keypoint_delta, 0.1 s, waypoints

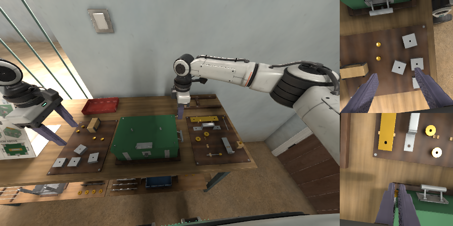R 50 424 394, 0 100 0, 5 0 -100, 9. L -407 381 258, 0 100 0, 6 0 -100, 76. Base. Head -6 46. Camera 1322, 0 72 70, 100 0 0

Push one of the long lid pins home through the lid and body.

R495500500500500492500500508 L500500499499501502501499502 B500500500 E501500
